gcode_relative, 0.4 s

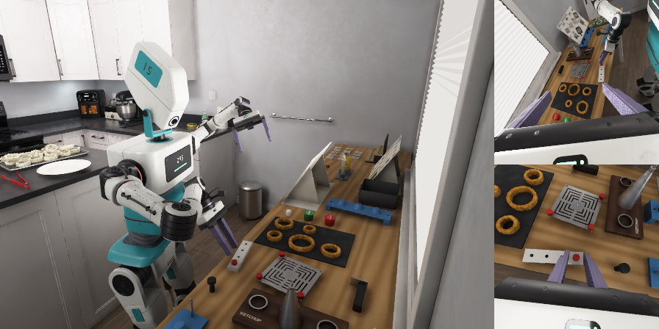R 382 -102 937, 54 -8 -84, -13 -99 0, 36. L 372 283 1228, 42 -69 -59, -90 -24 -37, 128. Base. Camera 684 -983 1566, -25 91 -32, 96 26 0

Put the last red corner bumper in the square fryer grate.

T1 G91 G1 X-2.4 Y-1.1 Z-6.2
